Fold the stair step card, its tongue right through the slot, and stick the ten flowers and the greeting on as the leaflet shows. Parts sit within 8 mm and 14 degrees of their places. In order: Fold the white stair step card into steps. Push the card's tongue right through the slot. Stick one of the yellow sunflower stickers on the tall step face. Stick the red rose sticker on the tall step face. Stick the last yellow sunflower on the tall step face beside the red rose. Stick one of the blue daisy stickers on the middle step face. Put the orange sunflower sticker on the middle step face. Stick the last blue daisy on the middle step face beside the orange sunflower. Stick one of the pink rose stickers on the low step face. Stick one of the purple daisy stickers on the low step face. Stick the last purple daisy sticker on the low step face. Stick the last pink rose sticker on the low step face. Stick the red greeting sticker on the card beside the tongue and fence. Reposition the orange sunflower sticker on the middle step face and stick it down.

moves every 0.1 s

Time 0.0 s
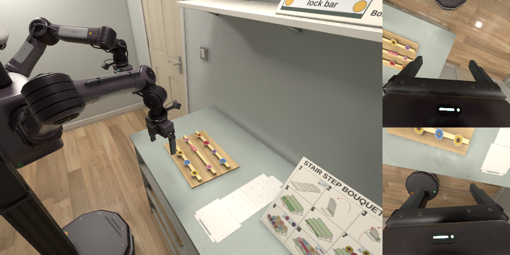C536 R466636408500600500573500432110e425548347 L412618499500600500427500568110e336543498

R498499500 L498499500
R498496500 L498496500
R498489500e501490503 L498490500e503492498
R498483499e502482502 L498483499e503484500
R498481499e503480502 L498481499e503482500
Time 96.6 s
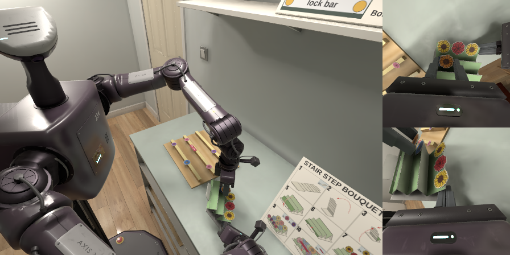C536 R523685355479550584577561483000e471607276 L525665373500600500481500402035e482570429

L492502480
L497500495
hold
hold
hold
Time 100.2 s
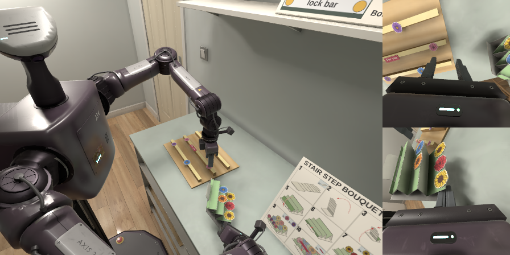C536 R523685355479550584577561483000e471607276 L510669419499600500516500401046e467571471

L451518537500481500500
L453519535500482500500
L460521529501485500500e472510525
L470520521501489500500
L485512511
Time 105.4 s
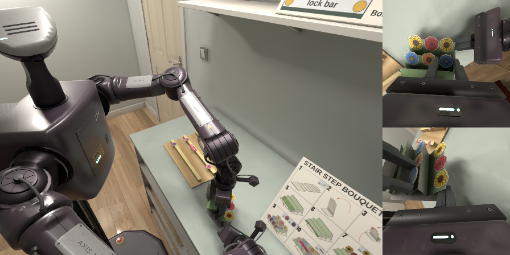C536 R523685355479550584577561483000e472607276 L520667358499600500479499402035e482573418

L497503502500500500507
hold
hold
hold
hold
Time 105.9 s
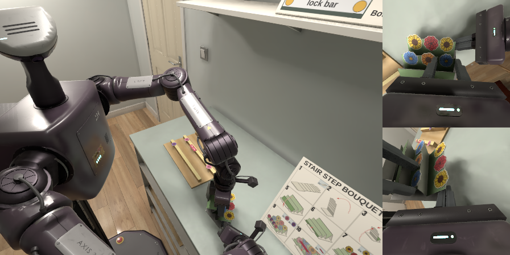C536 R523685355479550584577561483000e472607276 L520667358498600500479499402042e482574418

L499498503
L500497506
L502498514
L504500520
L503502515
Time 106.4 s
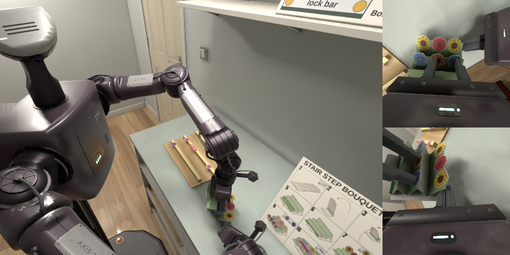C536 R523685355479550584577561483000e472607276 L521667364498600500479499402042e482573422

L500503506
L498503501
L498499502500500500496
L500490508500499500500
L503481517500498500500
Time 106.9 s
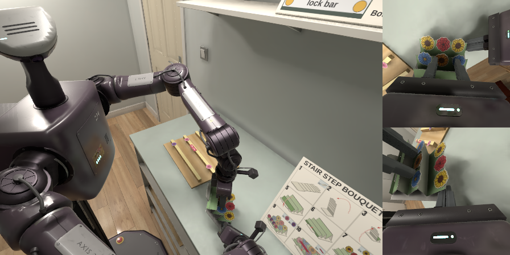C536 R523685355479550584577561483000e471607276 L522665366498600500480499402038e482573424

L508483534500497500500
L511492549500496500500e497492532
L511498557500494500500e495495537
L508501558500491500500e494499537
L500507556500487500500
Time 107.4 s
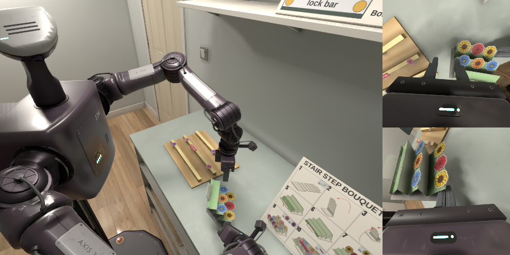C536 R523685355479550584577561483000e472607276 L527663394499600499492499400038e480568443

L492513554501483500500
L485518550501480500500
L481520544501479499500
L479522541501478499500
L480522539500478500500
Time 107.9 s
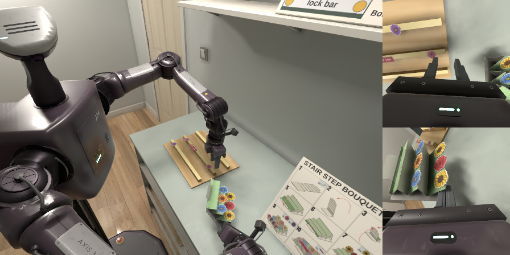C536 R523685355479550584577561483000e471607276 L518674419499600500531500405038e471574466

L483523532500482500500
L486523524501487500500e492509512
L492514512e498505503
L497503503500498500500
L499499500
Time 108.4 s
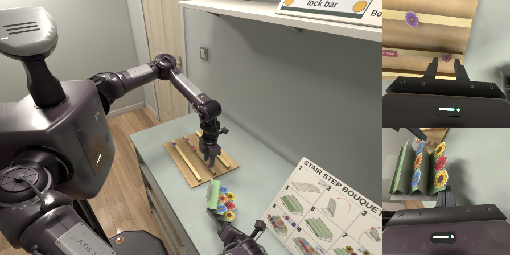C536 R523685355479550584577561483000e472607276 L514682428499600500547500412038e466579474

hold
L499501500
L498508499
L498514498500501499500
L498514499
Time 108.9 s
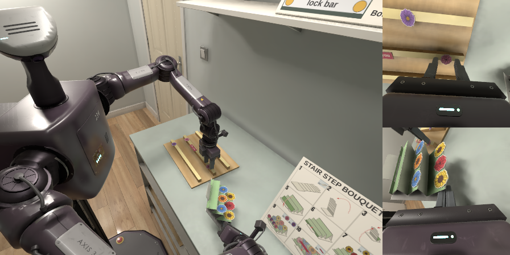C536 R523685355479551584577561483000e472607276 L514686428500600500546500411038e467580473

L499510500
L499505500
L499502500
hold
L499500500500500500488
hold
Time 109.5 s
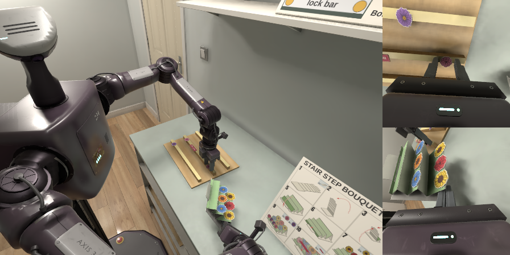C536 R523685355479550584577561483000e472607276 L514688428500600500546500411038e467582473

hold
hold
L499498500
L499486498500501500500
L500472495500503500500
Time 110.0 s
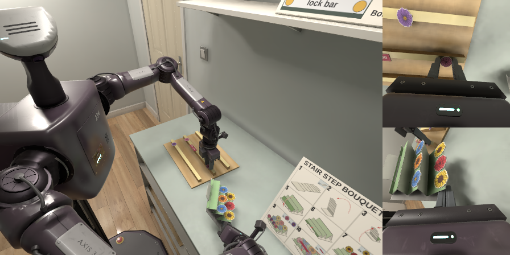C536 R523685356479550584577561483000e472607276 L514686427500600500545500411028e467581473

L504466486500508499500
L507467477500513499500
L509472471500515499500e513485479
L510476470500516499500e514485475
L510477470500517499500
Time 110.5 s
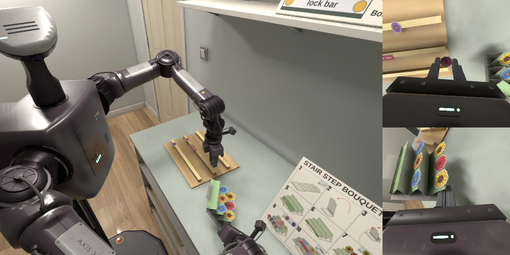C536 R523685355479550584577561483000e472607276 L518670415502600500523500403028e471572466

L509478470500517499500
L507479468499516499500
L505481466499516499500
L501486460500516499500
L496491456500515499500
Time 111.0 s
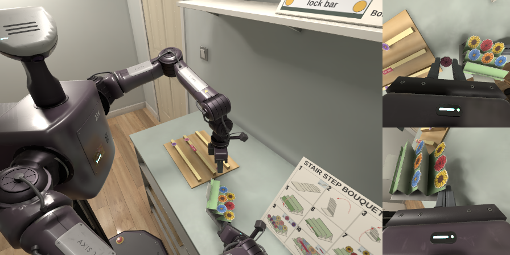C536 R523685355479550584577561483000e472607276 L522660396503600499492499400028e477567452

L492497458500512499500
L489502465500508499500
L492503481499504500500
L496501496499501500500
L499499502
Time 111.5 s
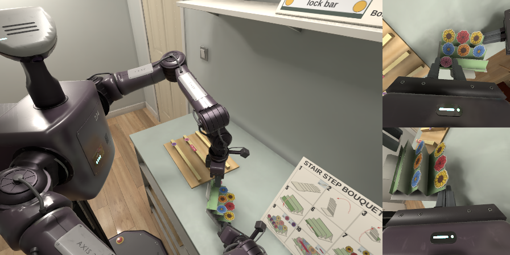C536 R523685355479550584577561483000e472607276 L519660381503600498478499402028e480567443

L499499502
hold
hold
L497503501
L496506503500499501500
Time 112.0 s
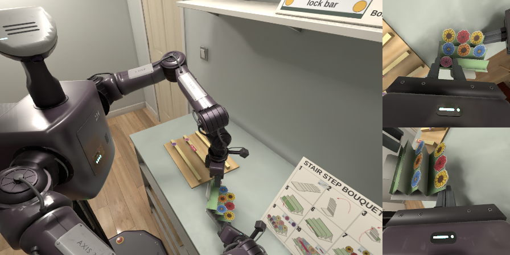C536 R523685355479550584577561483000e471607276 L519661381503600498479499402028e480567443

L496506503
L498503502500500500506
L499501501
hold
hold
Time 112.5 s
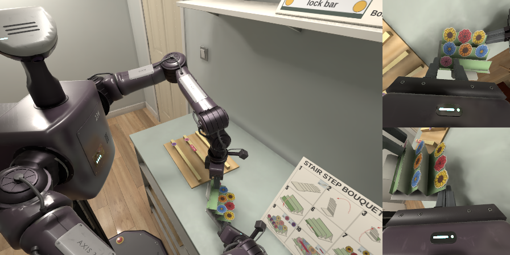C536 R523685355479550584577561483000e472607276 L518662381503600498479499402034e480568443

hold
L499497502
L500495505e499494499
L502496512e498494503
L503499517500500500500e498500508
L502503513
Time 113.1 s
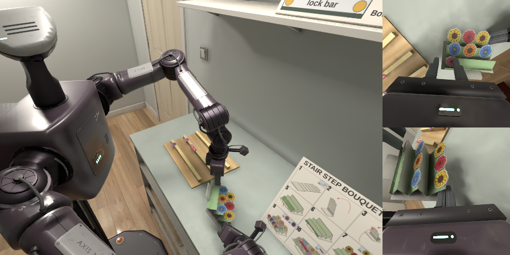C536 R523685355479550584577561483000e472607276 L520661386503600498479499402034e479567446

L500505505
L499503501
L499499501500500500504
L500488506500498500500
L502479515500496500500
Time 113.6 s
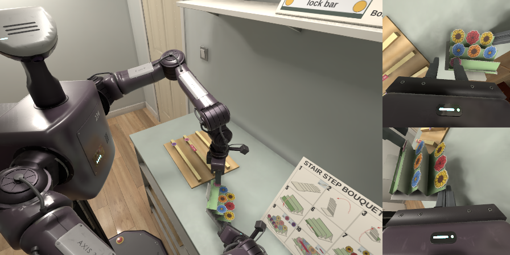C536 R523685355479550584577561483000e471607276 L520661388502600498480499402034e478566447

L505485532500492500500
L507497548500488501500
L506509555500485501500
L502516555500484501500
L499520554501484501500
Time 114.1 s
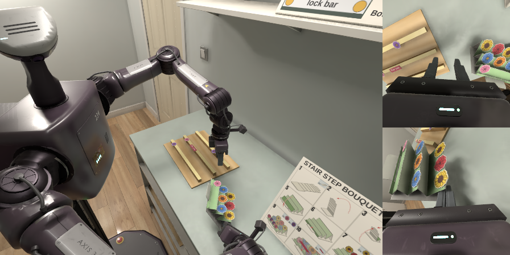C536 R523685355479550584577561483000e472607276 L523661412501600499503499400038e472568463

L498521553501484500500e487510525
L498522552500484500500e486511524
L497522553500484500500e487511520
L497522553501484501500e488511517
L499521551501485501500
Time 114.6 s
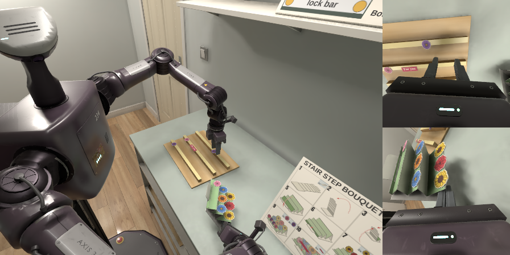C536 R523685355479551584577561482000e471607276 L522673441500600500534500406038e463573476

L499522541500488500500
L498521529500491500500
L498513514
L499503503
hold
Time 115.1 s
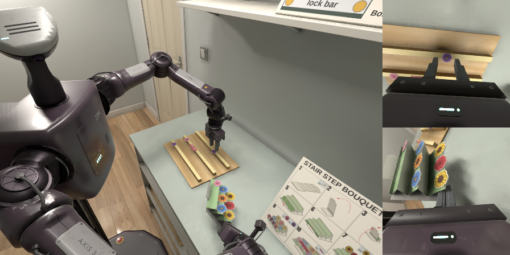C536 R523685356479551584577561482000e472607276 L522682455499600500546500411038e461578480

hold
hold
hold
L499507499
L499515498500499499500
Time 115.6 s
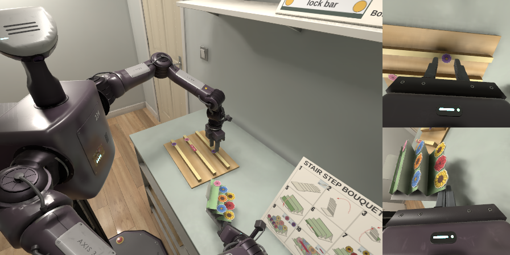C536 R523685356479551584577561483000e472607276 L522684455500600500546500411038e461579480

L498514498
L498509499
L499505500
L499503499500500500488
hold
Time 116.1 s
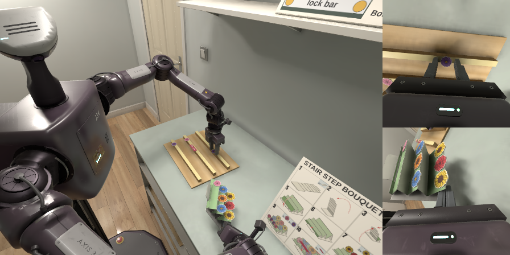C536 R523685356479551584577561483000e472607276 L522688455500600500547500412038e462581479

hold
hold
hold
hold
L498498499
L498485497500501500500
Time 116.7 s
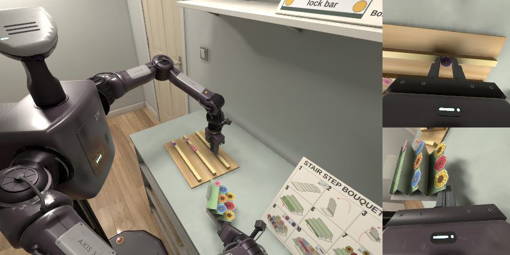C536 R523685356479551584577561483000e472607276 L522687454500600500547500412028e462581479

L499471492500503500500
L500466475500507499500
L500469458500512499500
L501473449501515500500e519485476
L502476446500516500500e521486472
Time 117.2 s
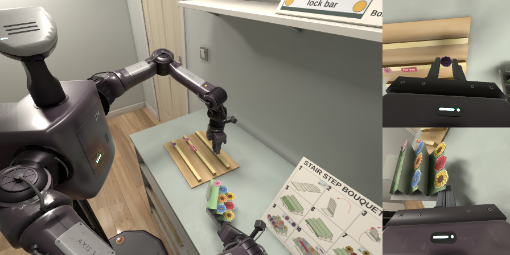C536 R523685356479551584577561482000e471607276 L523671435501600500528500404028e464574475

L502477444500517500500e520489471
L501478445500517499500e519489469
L500478445499516499500e518489466
L500479445499515499500
L497483445500514500500
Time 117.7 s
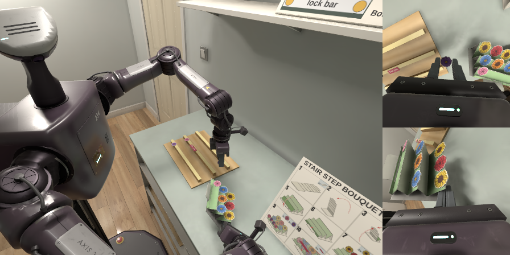C536 R523685355479550584577561483000e471607276 L524660404503600499498499400028e474567459

L494488445500513500500
L490495446499511499500
L487501450499508499500
L486503456500506500500
L487504464500504500500
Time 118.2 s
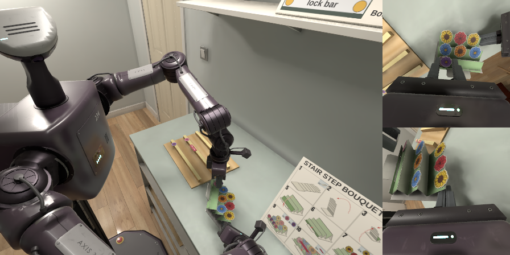C536 R523685355479550584577561483000e471607276 L519659377503600499481499402028e480567440

L492502480499502500500
L496500495
hold
hold
hold
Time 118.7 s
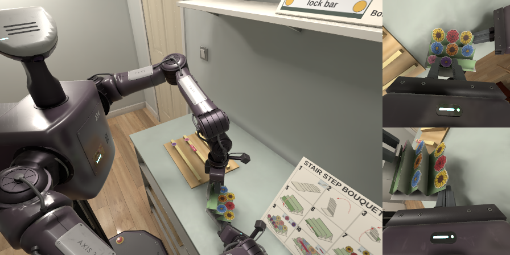C536 R523685356479550584577561483000e472607276 L518659373503600498480499402028e481568436

hold
L497503501
L495505502501501499500e500499499
L496505503
L498503502500500500506
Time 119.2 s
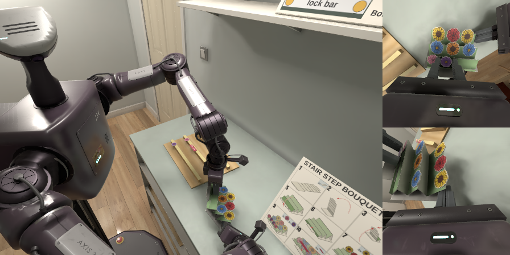C536 R523685355479550584577561483000e472607276 L517661374503600499479500402028e481567436

hold
hold
hold
hold
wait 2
L498498500
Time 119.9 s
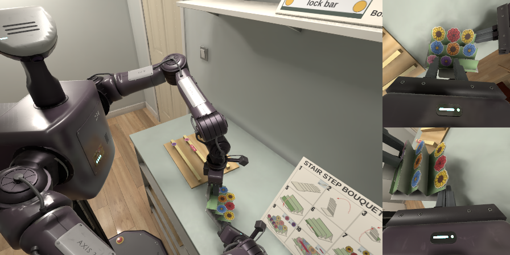C536 R523685355479550584577561483000e472607276 L517662374503600499479499402034e481568436

L498497497
L497497490
L496499484
L497502488
L498504497
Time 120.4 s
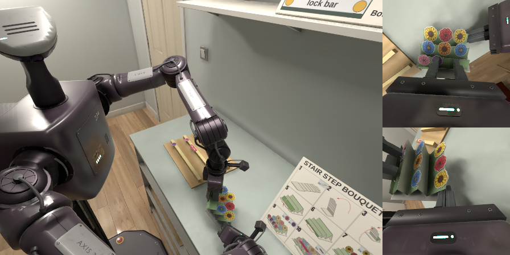C536 R523685355479550584577561483000e472607276 L516662368503600499479500402034e481568432

L499503502
L499499504500500500504
L501488510500499500500
L503480519500498500500e495484512
L508483537500497500500e492481524
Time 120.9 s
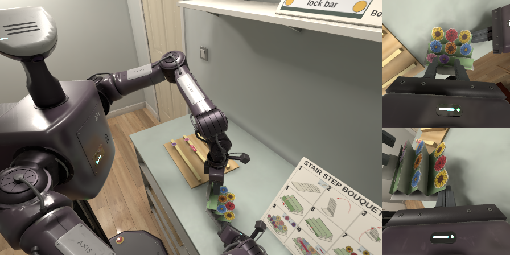C536 R523685355479550584577561483000e472607276 L518657374503600499481500402038e480565435

L511491554500495500500e490488536
L507498562499493500500e488496544
L499502564500492500500
L486507560501490500500
L474511555500489501500
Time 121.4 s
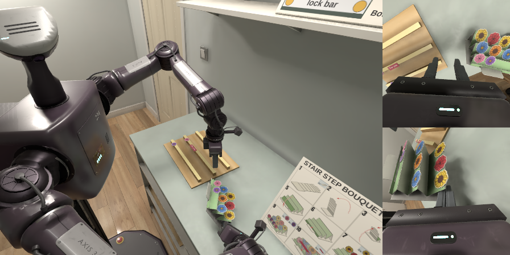C536 R523685356479550584577561483000e472607276 L516658407503600499497499400038e472562459

L467513552500489501500
L464514550501489501500
L463515549501489501500
L463515548500489500500
L463516549500489500500
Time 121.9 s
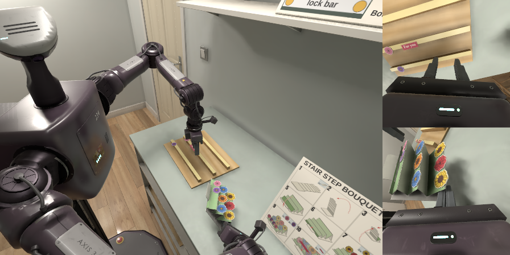C536 R523685355479550584577561483000e472607276 L497666435502600500518499402038e453569485

L463516549500489501500
L463515548500489501500
L463515548501489501500
L463515548501488501500
L464516547501489501500
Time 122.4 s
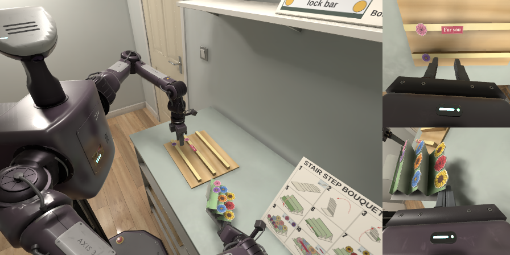C536 R523685356479551584577561482000e472607276 L477675461501600500539500408038e422581500

L469518539500491500500
L477519529500493500500
L488511515
L496503504501499500500
L500499499
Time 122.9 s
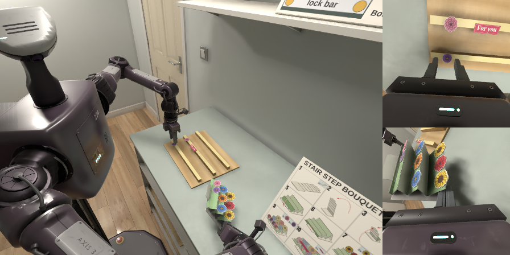C536 R523685356479551584577561482000e472607276 L468682472501600500546500411038e405588501

hold
hold
hold
L499506498500500501500
L498514497
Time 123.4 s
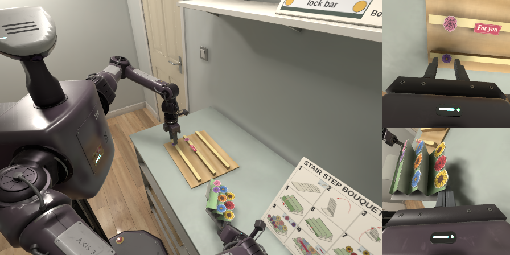C536 R523685356479551584577561482000e472607276 L468684472500600500546500411038e407587501

L498514498
L498510499
L499505499
L499502499500500500489
hold
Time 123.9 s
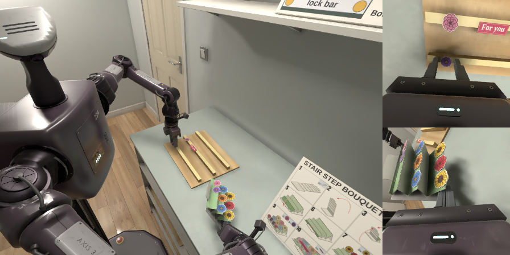C536 R523685356479551584577561482000e472607276 L468688471499600500546500411038e409587502

hold
hold
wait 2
L498500499500500500497
hold
L499497499
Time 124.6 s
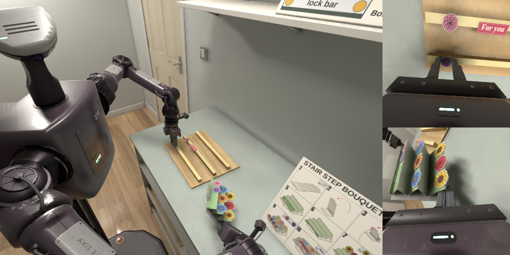C536 R523685356479551584577561482000e472607276 L468688471500600500546500411027e409587502

L500485497
L505471491500501499500
L515469477500505499500
L526475464500509500500
L533481456500510500500e559485492
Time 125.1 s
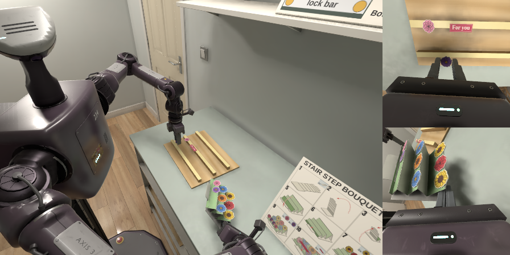C536 R523685356479551584577561482000e472607276 L477675460501600500538500407027e417583501

L534485453500510500500
L533486452500511500500
L533484453500511499500
L533485453499511499500
L533485452499511499500e550479463
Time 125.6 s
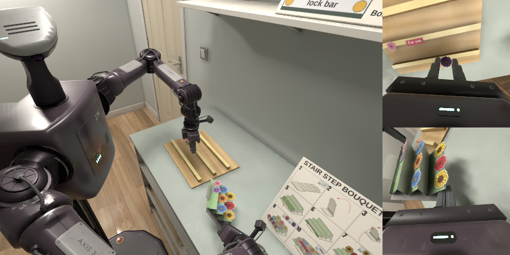C536 R523685356479551584577561482000e472607276 L497668434501600500518499402027e448577490

L534485453500511499500e547478458
L535484454500510499500e541485457
L533485453499510500500e535484455
L533485454499511499500e531483451
L530486452500511499500e527488451
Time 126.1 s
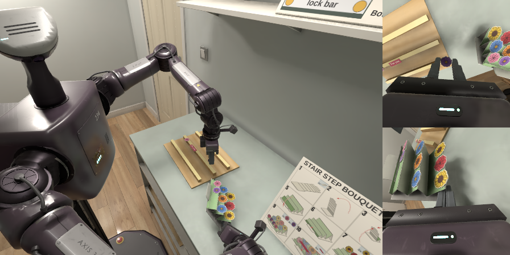C536 R523685355479550584577561483000e472607276 L516660408501600499497499400027e470566466

L524489449500510499500e524495450
L514493447499509499500e519500454
L503497448499507499500e515502456
L493501449500506499500
L487503451500505499500
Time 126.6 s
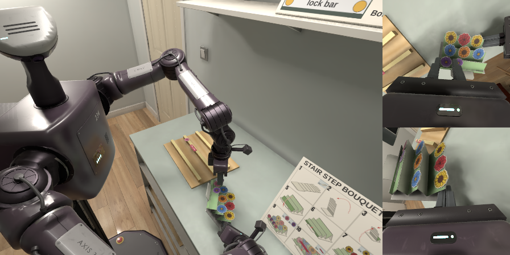C536 R523685355479550584577561483000e471607276 L520658379502600499483499402027e479565441

L485504456499504499500
L487503463499503500500
L492502480
L497500495
hold
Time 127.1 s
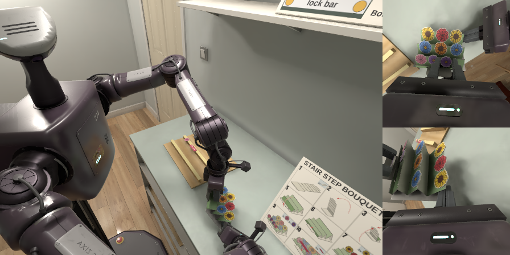C536 R523685355479550584577561483000e472607276 L516659366502600498479499402027e481567429

L499499502
hold
hold
L496503501500500498500
L494506502
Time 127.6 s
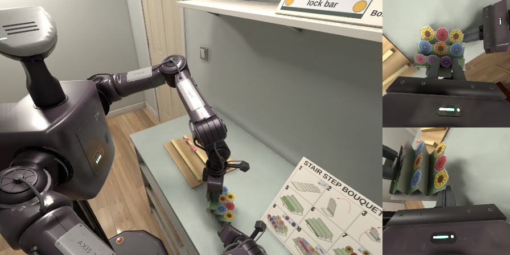C536 R523685355479550584577561483000e472607276 L516660366504600498479499402027e481567430

L496505502
L499503502499500499507
L499502501
hold
hold
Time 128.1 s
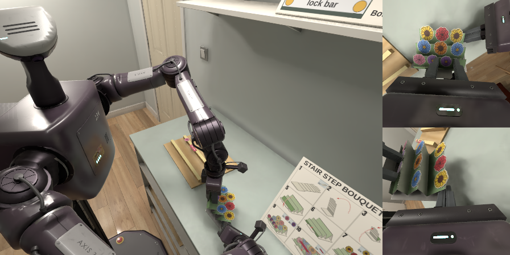C536 R523685355479550584577561483000e472607276 L515662366504600498479499402034e482568431

hold
L498497500
L498496497
L497497490
L496499485
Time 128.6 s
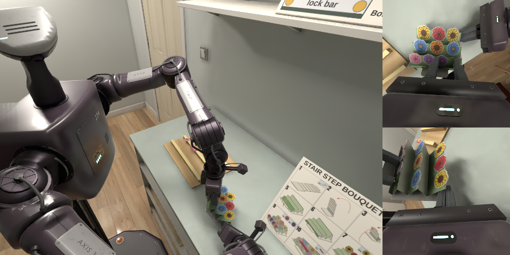C536 R523685355479550584577561483000e472607276 L515661363504600498479499402034e482568429

L497502489
L498505497
L499503502500500500500
L499499503500500500504
L500489509
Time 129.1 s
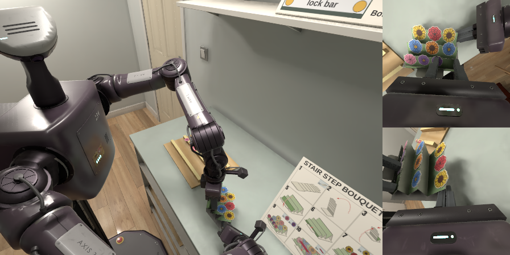C536 R523685355479551584577561482000e472607276 L514662361504600498479499402034e482569426

L502480518500499500500
L507484536500497500500
L511492552500496500500e494492537
L512497559500495500500
L511498560500495501500
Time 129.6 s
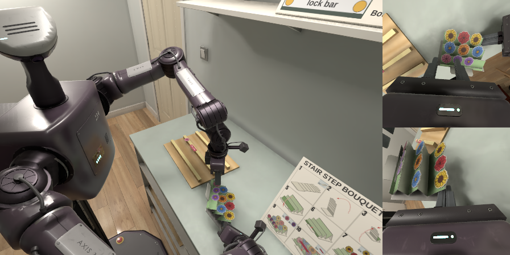C536 R523685355479550584577561483000e472607276 L520656385504600498486499401038e479564444

L505501559500494501500
L497504559500492500500
L488508558501491500500
L481511556501490501500
L478514555500489501500e475506539
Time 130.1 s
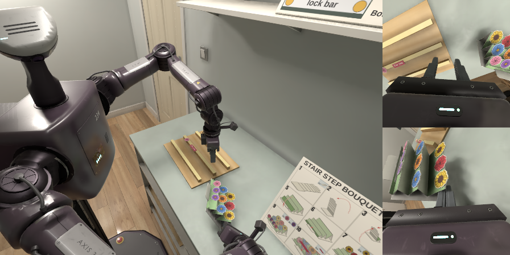C536 R523685355479550584577561483000e471607276 L515660417503600499502499400038e468566468

L476515554500489501500
L476514553500489501500
L475514553500489501500
L475514553501490501500
L476515553501489501500
